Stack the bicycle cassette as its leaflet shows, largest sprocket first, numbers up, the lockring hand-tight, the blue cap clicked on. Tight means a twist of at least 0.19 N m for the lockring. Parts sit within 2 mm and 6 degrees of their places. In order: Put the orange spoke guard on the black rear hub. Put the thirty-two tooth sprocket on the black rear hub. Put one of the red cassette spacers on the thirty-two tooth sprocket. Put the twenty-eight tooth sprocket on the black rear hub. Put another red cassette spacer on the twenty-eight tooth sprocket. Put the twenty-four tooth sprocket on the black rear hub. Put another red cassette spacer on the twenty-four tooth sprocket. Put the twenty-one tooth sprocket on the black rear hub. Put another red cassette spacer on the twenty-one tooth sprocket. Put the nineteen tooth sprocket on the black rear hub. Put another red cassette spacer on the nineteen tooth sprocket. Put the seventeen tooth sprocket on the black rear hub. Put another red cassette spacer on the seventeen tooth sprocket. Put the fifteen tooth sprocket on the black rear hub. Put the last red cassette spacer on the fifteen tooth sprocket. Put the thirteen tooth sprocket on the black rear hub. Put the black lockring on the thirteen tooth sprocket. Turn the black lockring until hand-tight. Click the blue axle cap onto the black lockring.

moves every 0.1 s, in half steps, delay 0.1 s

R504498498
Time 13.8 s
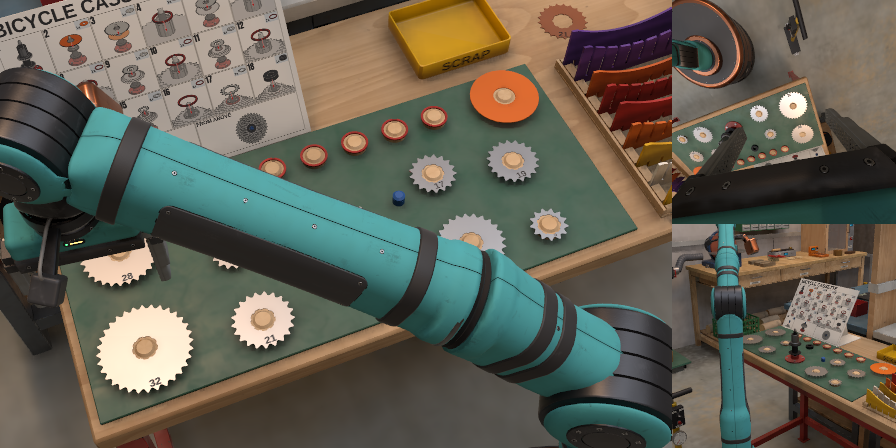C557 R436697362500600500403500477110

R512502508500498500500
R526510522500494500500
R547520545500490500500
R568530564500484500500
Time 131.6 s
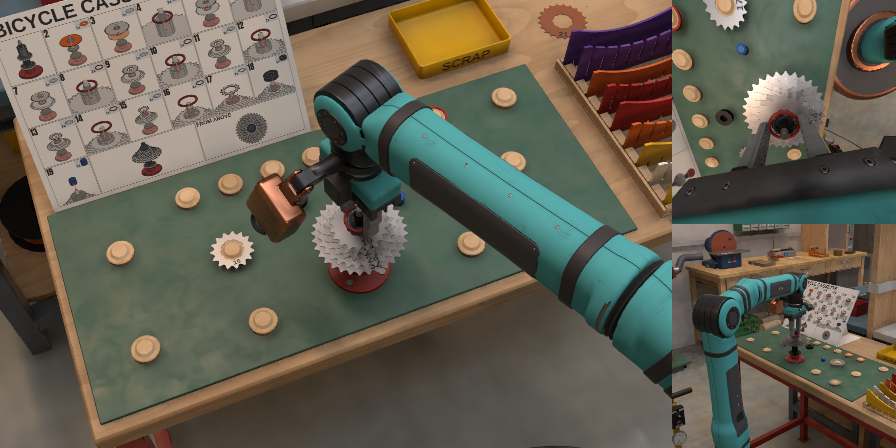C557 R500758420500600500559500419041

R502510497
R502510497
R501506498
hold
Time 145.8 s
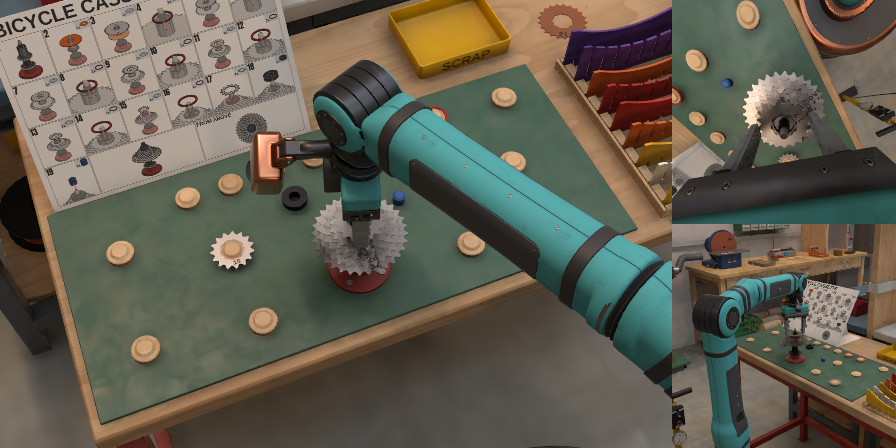C557 R500758420500600500502500400067

R501506498
R501508498
R501510498
hold
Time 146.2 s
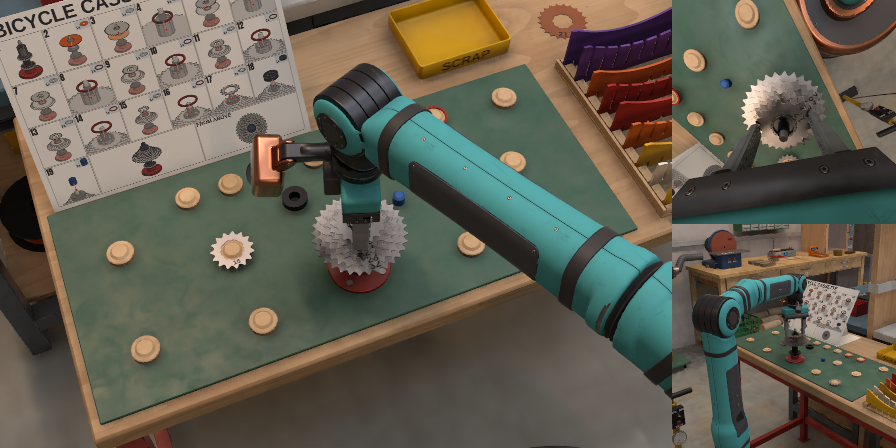C557 R500760420500600500502500400067

hold
hold
R503498499500500500514
hold
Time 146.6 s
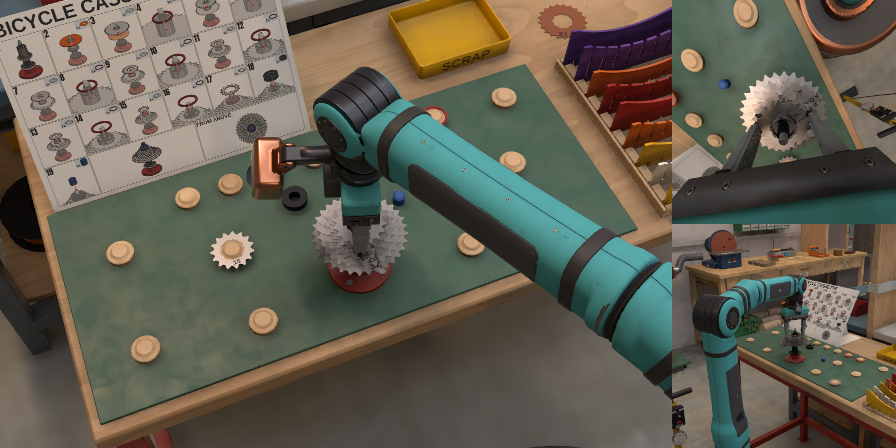C557 R500761420500600500502500400067

hold
R501498498
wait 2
R501476498
R502452501500500500503
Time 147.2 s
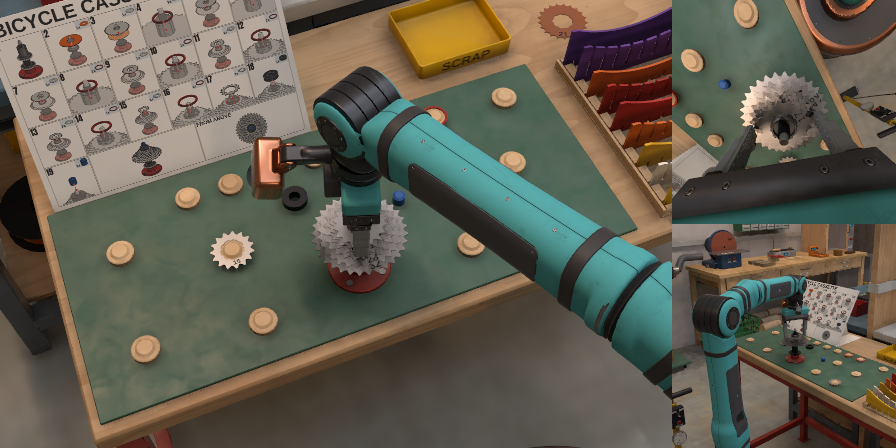C557 R500760420500600500502500400081

R508432517500496500500
R514432540500488500491
R521456574500478500500
R527484600500472500488
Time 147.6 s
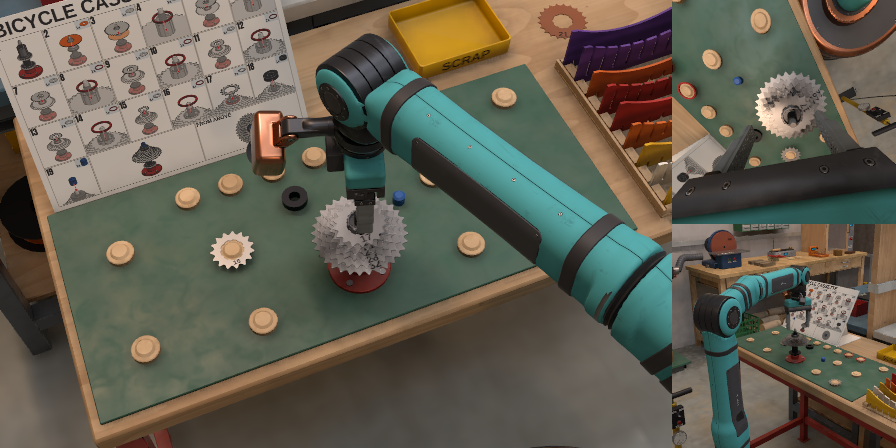C557 R502749426500600500509500400075

R532504615500468500500
R534510619500466500496
R534510619501466498500
R534510619501466498496
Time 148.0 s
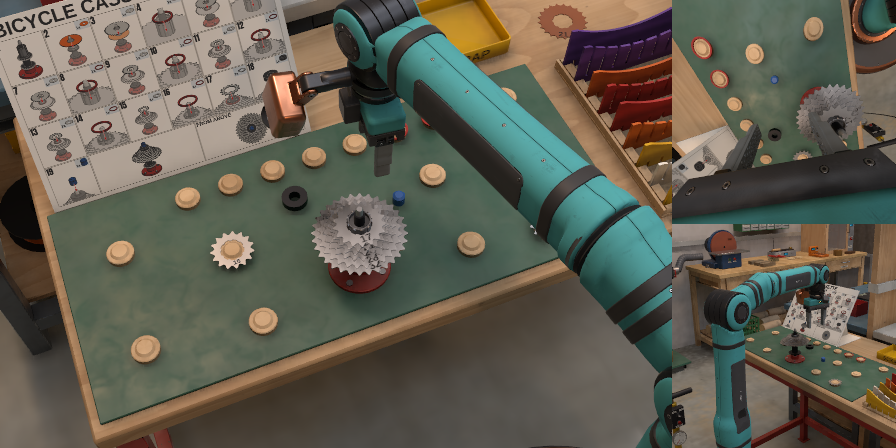C557 R507750448500600499529500404067

R534512619501466498500
R535516617502464501496
R532530610503464499500
R529548596501466498500
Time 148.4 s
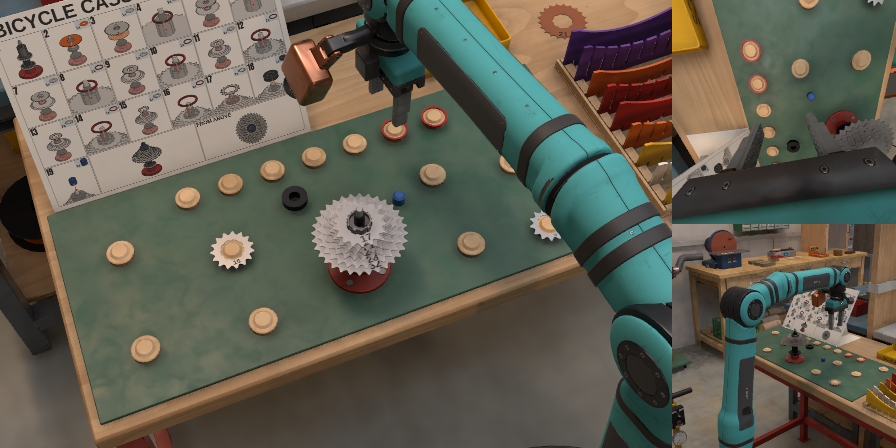C557 R512753467499600499547500412059

R521568574501476498500
R516582549
R509590526
R505592511
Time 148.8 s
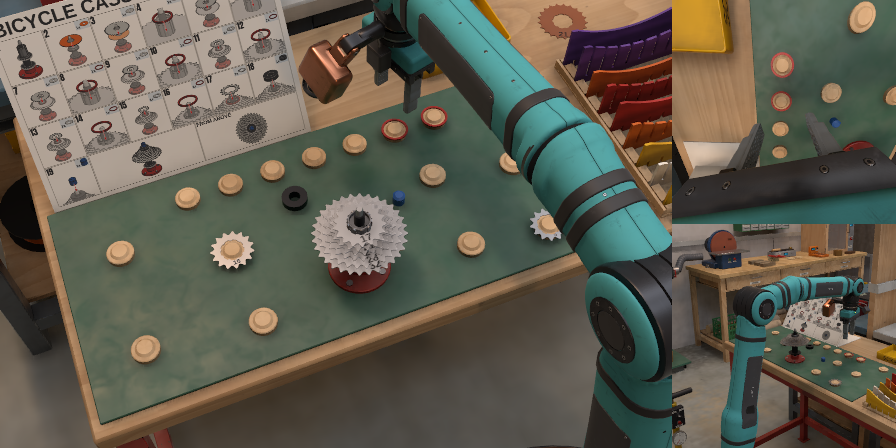C557 R515768481500600500559500419059

R502582501
R500566500
R501542498
R501526498
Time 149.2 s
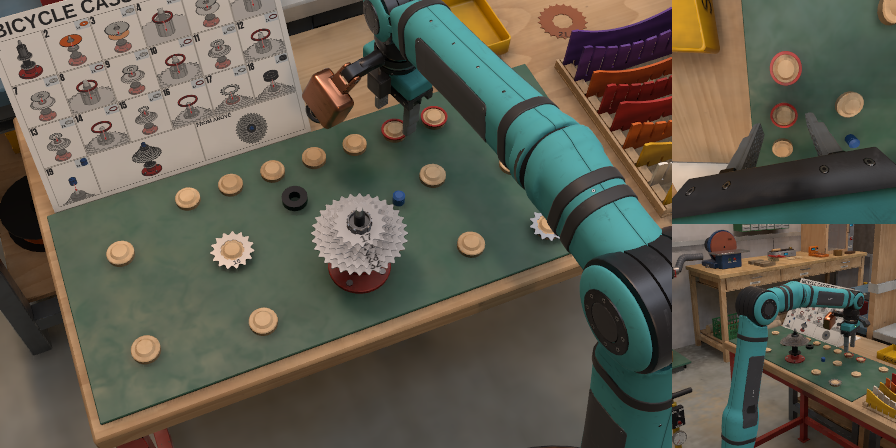C557 R515781481500600500559500419059

R501512498
hold
hold
hold
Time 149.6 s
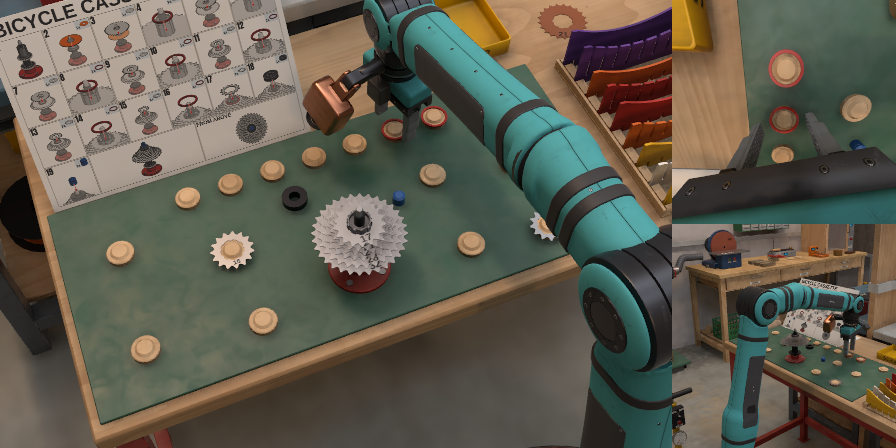C557 R515783481500600500559500419059

R501508498
R501516498
R501518498
R503512499
hold
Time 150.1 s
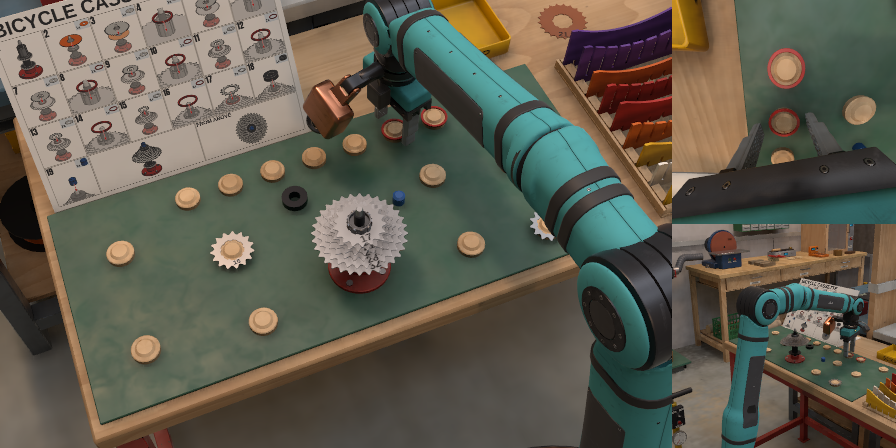C557 R515786481500600500559500419059

hold
hold
R501498498500500500460
R501498498500500500460
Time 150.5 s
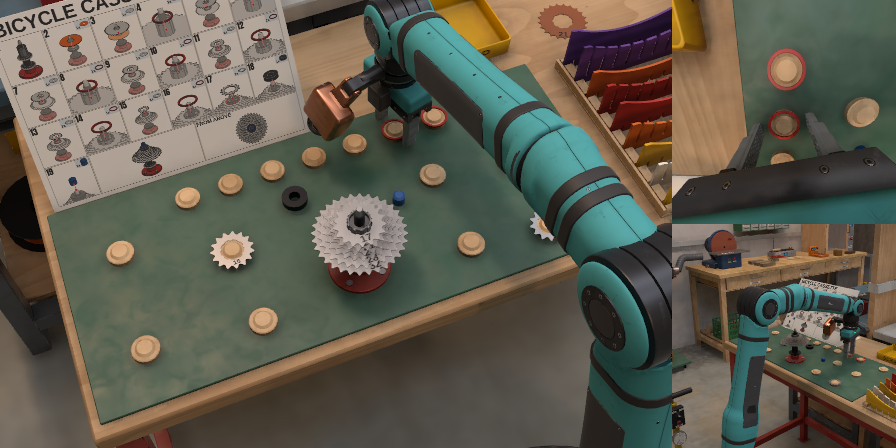C557 R515787481500600500559500419059

R501498498500500500460
R501498498500500500490
R501498498500500500490
R501498498500500500490
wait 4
R501480498
R501460498
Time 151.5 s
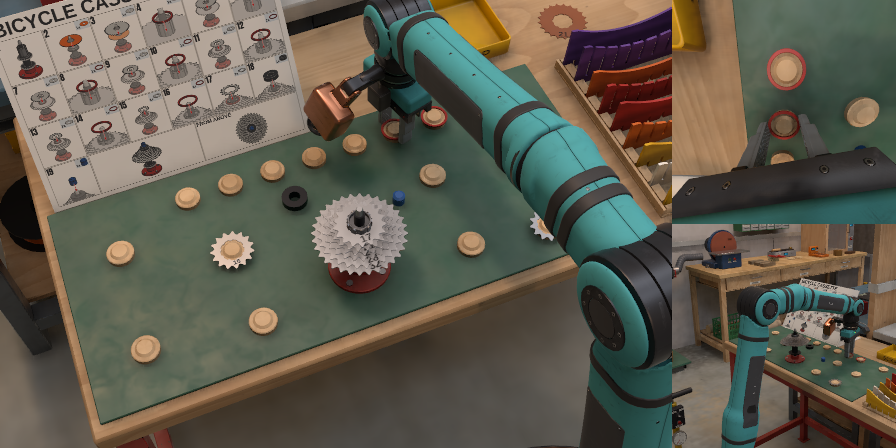C557 R515786481500600500559500419041

R501432496
R501410496
R499394487
R496384478
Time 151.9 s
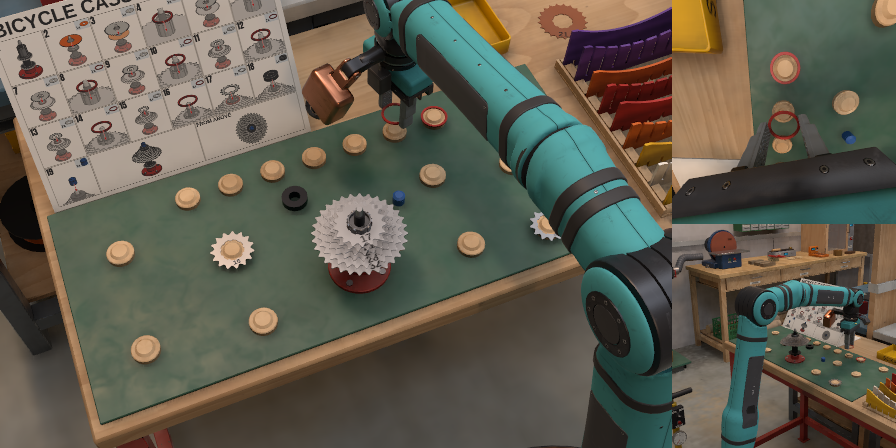C557 R515774481500600500559500419041

R491386460
R486394442
R481412420
R476430402
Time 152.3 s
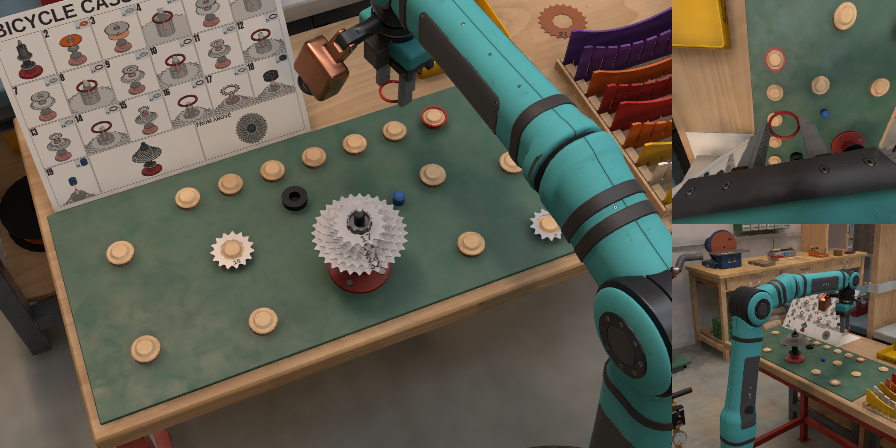C557 R513753471500600500559500419041

R474450391
R471468385
R469482381
R470490379
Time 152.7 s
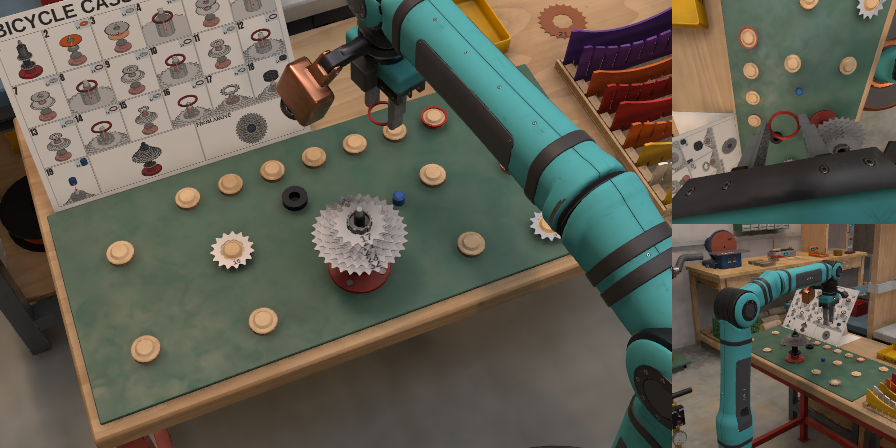C557 R508746454501600500559500419041

R470492379
R472494380
R472498387499500502500
R476506400
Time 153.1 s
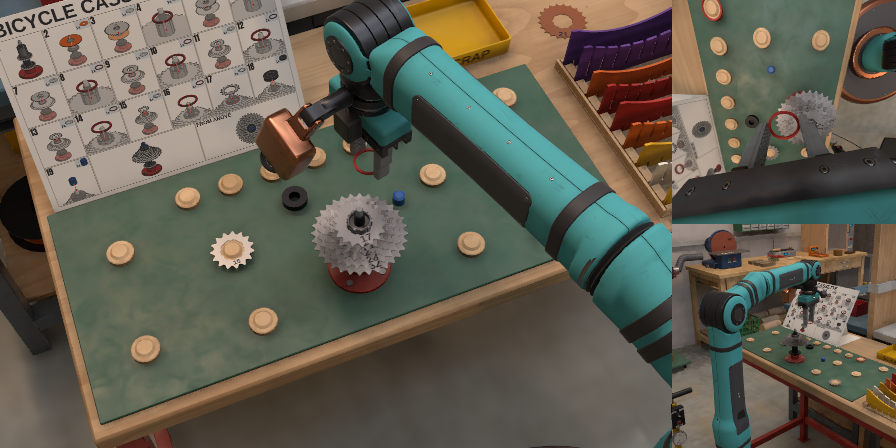C557 R503745432501600501559500419041

R483524428
R492544458
R497554483
R501554496
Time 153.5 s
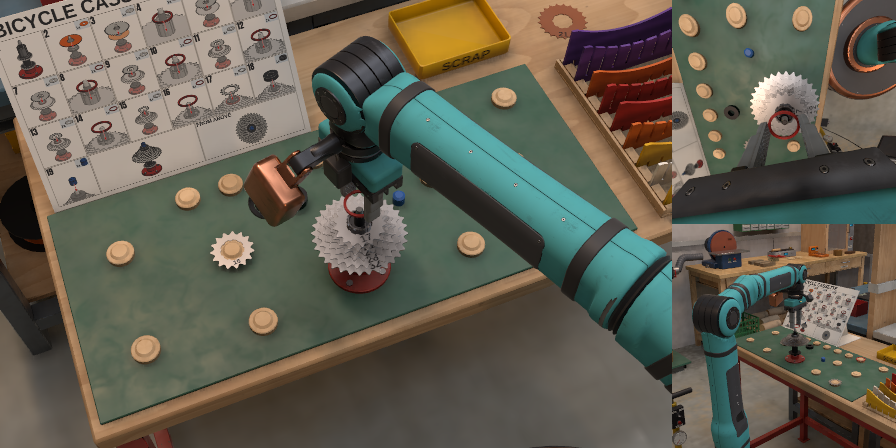C557 R500752420500600500559500419041

R501534498
hold
hold
hold
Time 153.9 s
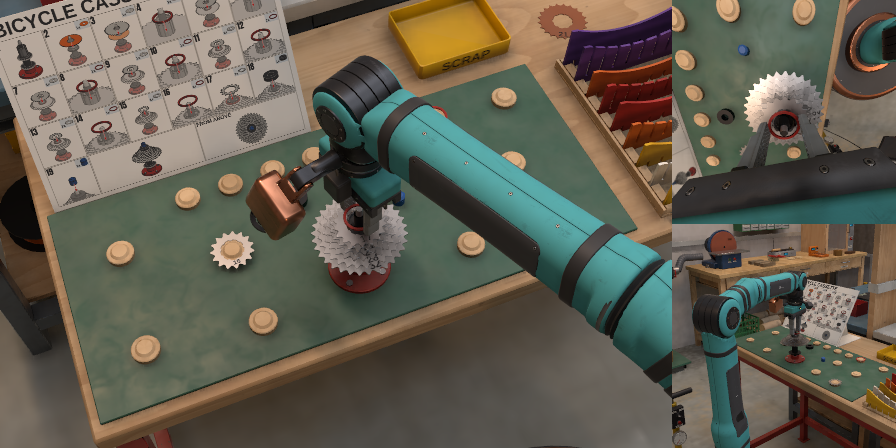C557 R500756420500600500559500419041

R501498498
R501502498
R501506498
R503506499
R503504499
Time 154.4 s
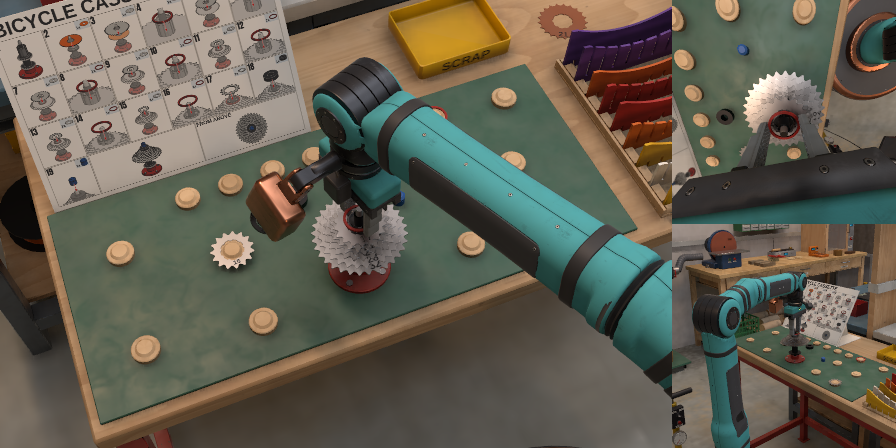C557 R500757420500600500559500419041

R501502498
R501504498
R501506498
R502508497
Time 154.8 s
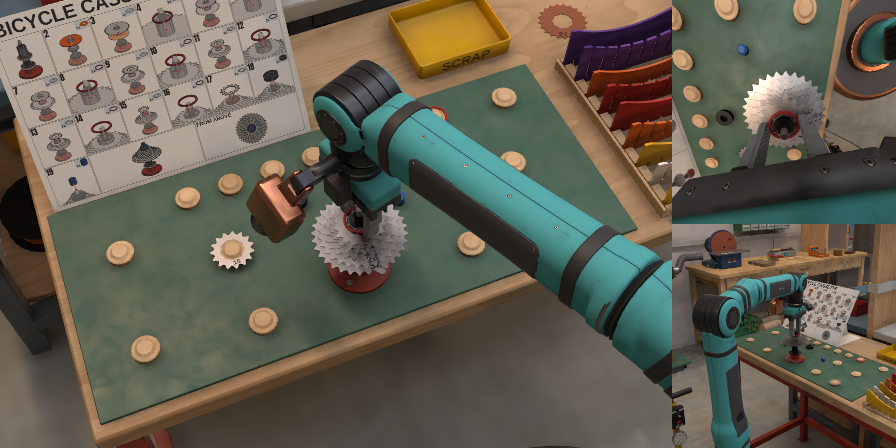C557 R500758420500600500559500419041

R502506497
hold
hold
hold
R501498498500500500515
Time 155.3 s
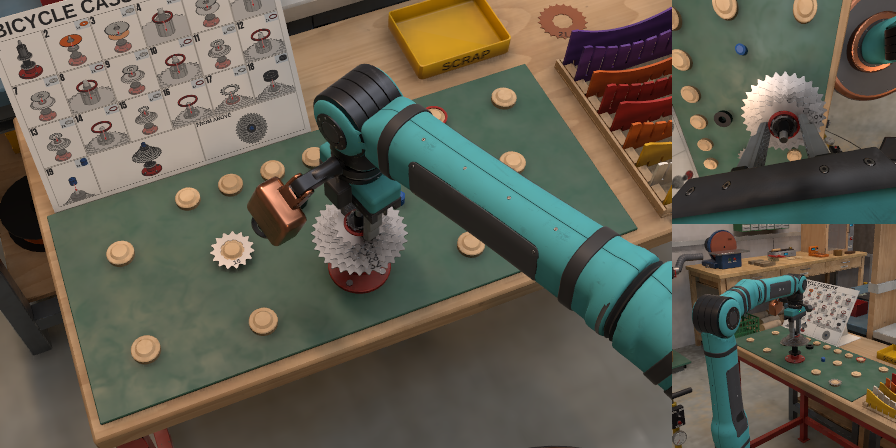C557 R500760420500600500559500419041

hold
hold
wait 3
R501476498
R498456499500500500503
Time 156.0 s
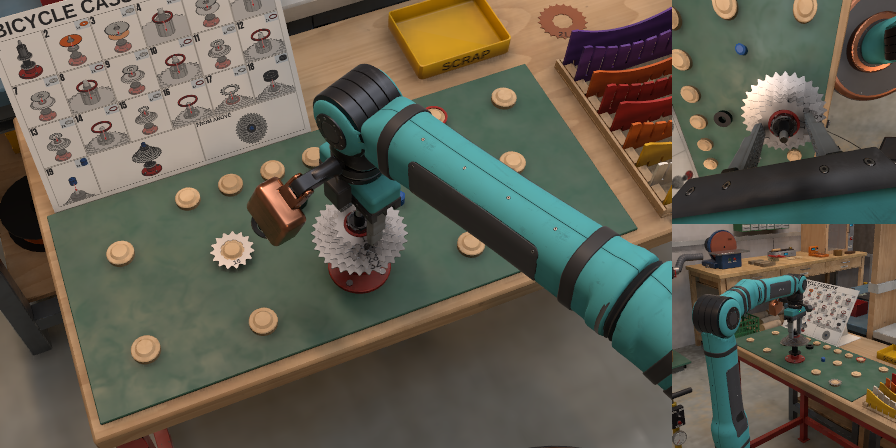C557 R500760420500600500559500419056

R477444502500504500500
R451450506502508501506
R420480512500514500500
R402510514500516500505
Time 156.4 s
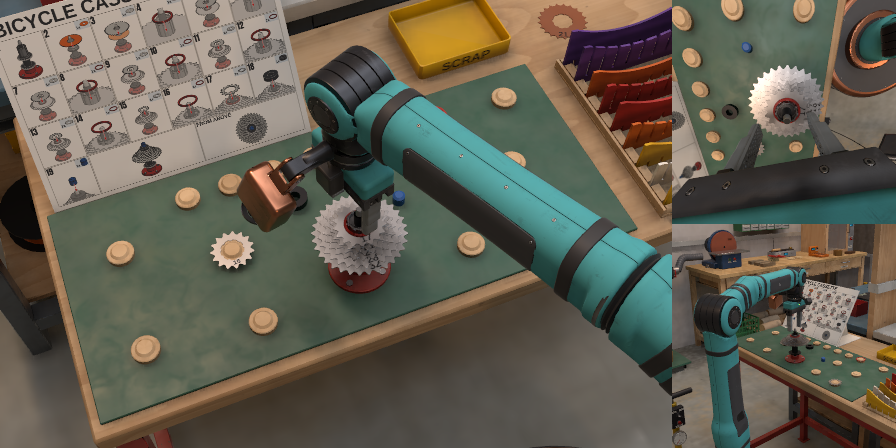C557 R496752420500600500557500418063

R392532515500518500500
R389538515499518502504
R390540513501518503500
R392544515501518503504
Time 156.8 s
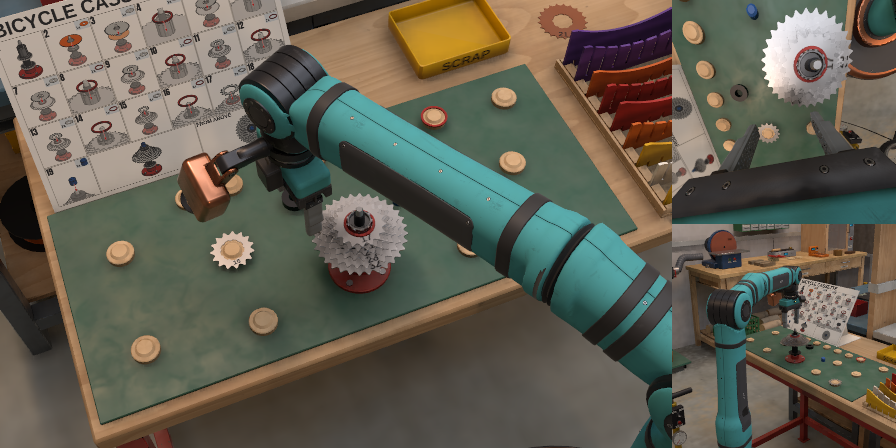C557 R477755423501600500548500412072

R403556512502518501500
R418568511500516500500
R442580507
R462582503
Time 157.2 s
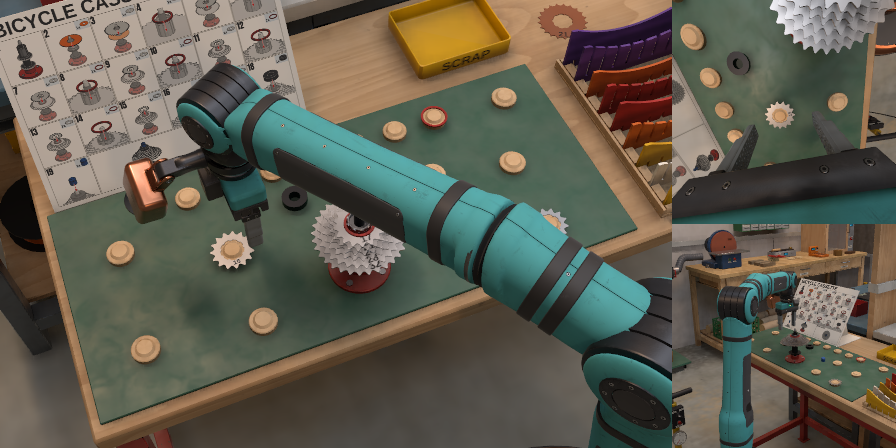C557 R459766425501600500537500407076

R483572501501500503500
R493558500
R500540500
R501524498
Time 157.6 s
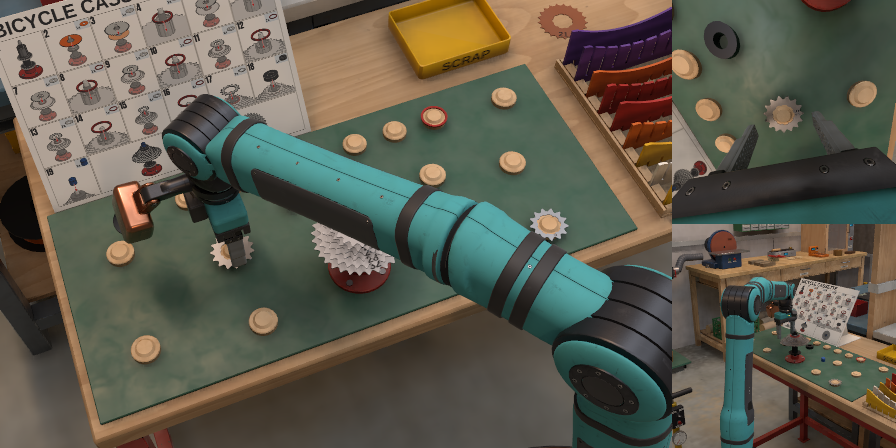C557 R453781426500600500536500407076

R503512499
hold
hold
hold
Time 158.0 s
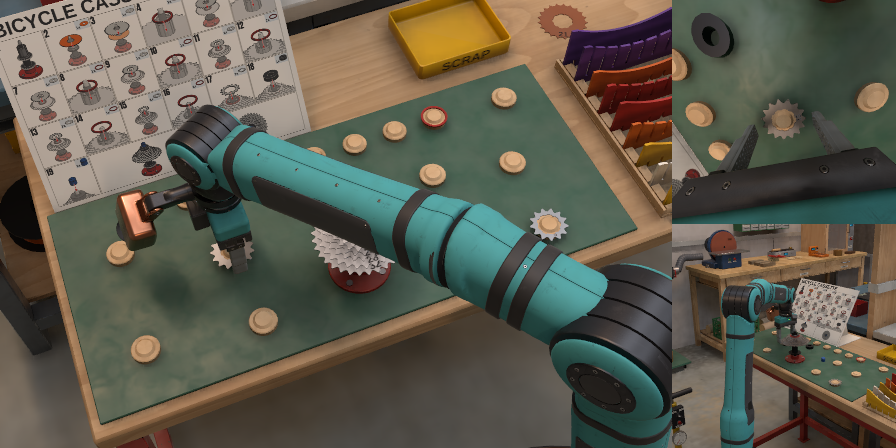C557 R453783426500600500536500407076

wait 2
R502506497
R502516497
R501518498
R503512499
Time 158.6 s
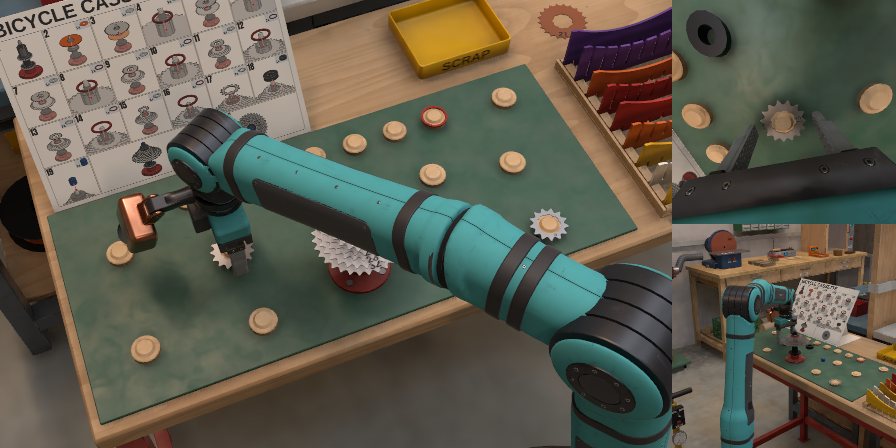C557 R453785426500600500536500407076

R503506499
hold
hold
R501498498500500500460
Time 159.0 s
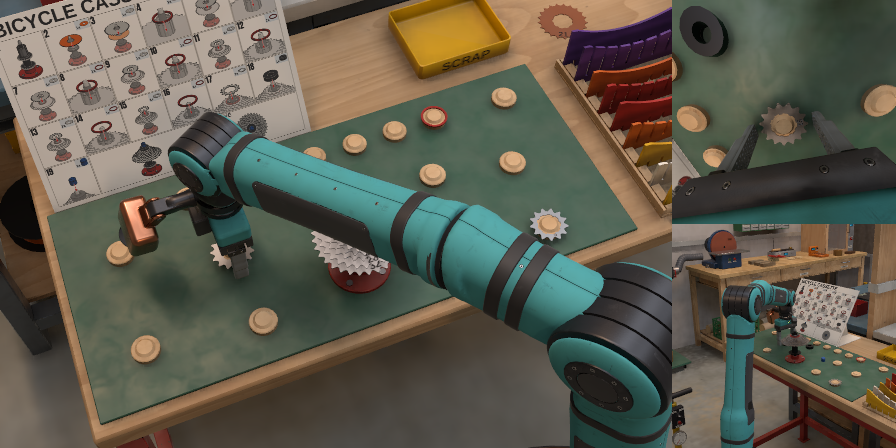C557 R453787426500600500536500407076

R501496498500500500460
R501496498500500500460
R503496499500500500490
R503498499500500500490
R503498499500500500490
hold
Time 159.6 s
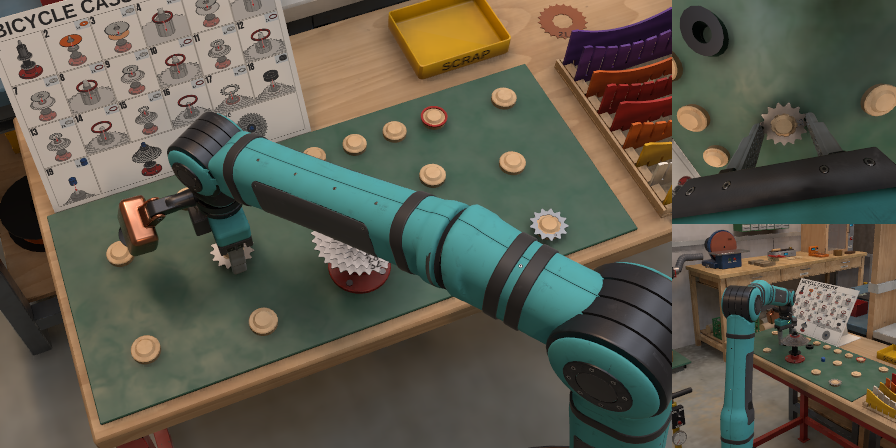C557 R453787426500600500536500407059

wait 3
R502476497
R502454497
R502420497
R503398499
